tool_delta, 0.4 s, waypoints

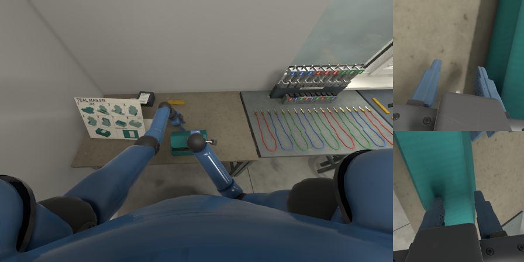R -8 657 360, -4 84 54, -6 -54 84, 45. L -96 798 543, 42 91 3, 7 0 -100, 50. Base. Camera 858, 0 85 53, 100 0 0

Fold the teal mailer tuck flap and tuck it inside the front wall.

R499502523504500502501 L502509501500500501500 B500500500
